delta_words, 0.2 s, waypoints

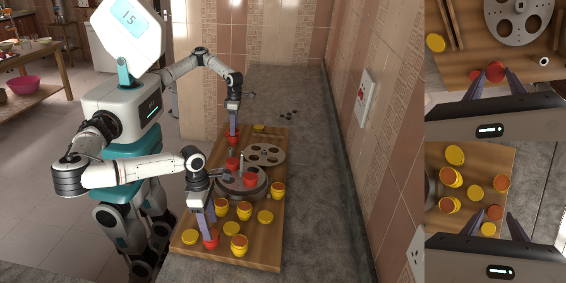R -15 726 688, 17 98 -4, -22 0 -98, 66. L 96 727 1319, 0 100 0, -22 0 -98, 57. Base. Camera 832, -1 51 86, 100 1 0

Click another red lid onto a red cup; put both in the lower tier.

R right 0 tipaway 0 L down 6 tipaway 0 close 10 B500500500
